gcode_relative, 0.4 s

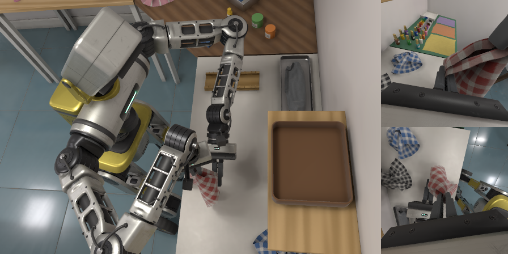R 338 -111 312, 1 0 -100, -82 -58 -1, 8. L 388 -98 211, 22 -86 -47, -97 -24 0, 3. Base. Camera 592 -376 1222, -30 38 -88, 92 34 -17

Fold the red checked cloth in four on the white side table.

T1 G91 G1 X3.2 Y-0.6 Z0.8 A-0.4 B-0.3 C14.8 S4.1
T2 G91 G1 X0.6 Y9.7 Z6.2 A2.3 B0.5 C0.1 S0.0
